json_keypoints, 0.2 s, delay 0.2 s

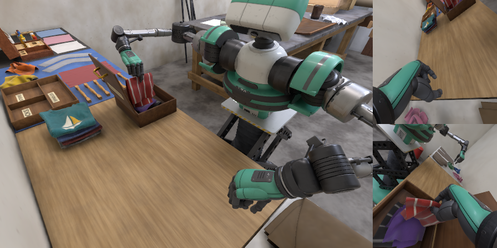R 320 -447 180, 3 15 -99, 1 99 15, 0, tips 16 43 122, 16 57 124, 7 45 63, -10 43 56, -22 42 51. L 470 273 183, 9 0 -100, -34 94 -3, 19, tips 15 -23 125, 15 -71 126, 7 -44 74, -10 -40 66, -21 -39 59. Base. Camera 749 384 641, -51 -59 -63, -75 66 0
{"right": {"points": [316.7, -464.9, 298.4, 320.3, -456.4, 178.3, 320.5, -436.6, 181.4], "thumb": [16.1, 42.7, 121.8], "index": [16.2, 56.7, 123.6], "middle": [6.7, 44.9, 62.7], "ring": [-10.5, 42.5, 55.9], "little": [-21.9, 41.6, 51.3]}, "left": {"points": [459.2, 273.1, 302.7, 463.0, 291.8, 182.6, 476.2, 254.8, 183.7], "thumb": [15.0, -22.9, 124.7], "index": [15.4, -70.7, 125.6], "middle": [6.5, -43.6, 74.4], "ring": [-9.6, -40.4, 66.0], "little": [-21.3, -38.7, 59.2]}, "base": [0.0, 0.0, 0.000]}

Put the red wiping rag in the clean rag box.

{"right": {"points": [316.4, -505.4, 277.6, 320.5, -487.0, 158.7, 320.7, -467.6, 163.4], "thumb": [21.2, 78.1, 98.9], "index": [23.8, 21.1, 101.3], "middle": [6.7, 44.9, 62.6], "ring": [-10.5, 42.5, 55.5], "little": [-21.4, 41.4, 51.6]}, "left": {"points": [459.2, 273.1, 302.7, 463.0, 291.9, 182.7, 476.3, 254.7, 183.7], "thumb": [15.2, -23.0, 124.7], "index": [15.3, -70.8, 125.6], "middle": [6.5, -43.5, 74.4], "ring": [-9.7, -40.5, 65.9], "little": [-21.1, -38.7, 59.3]}, "base": [-0.1, -0.1, 0.000]}
